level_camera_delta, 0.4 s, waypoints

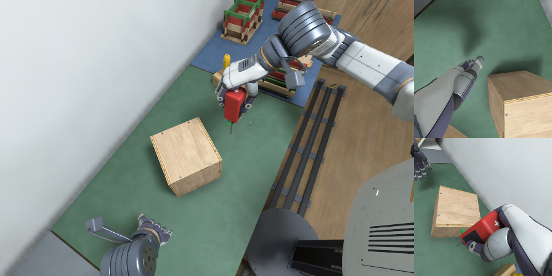R 62 423 329, -1 100 -4, -100 -1 9, 33, tips 30 24 123, 19 75 125, 3 68 125, -12 67 122, -27 69 109. L -136 574 98, 34 46 82, 40 -86 32, 29, tips 56 -104 74, 27 -143 97, 4 -153 102, -18 -145 97, -39 -120 88. Base. Camera 773, -3 88 47, 100 3 0

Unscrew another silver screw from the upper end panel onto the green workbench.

R444476425498500501486t496536485i501478495m501486494r500500500l500500500 L500500500500500500501i500500500m501500500r500500501l499497497 B500500500
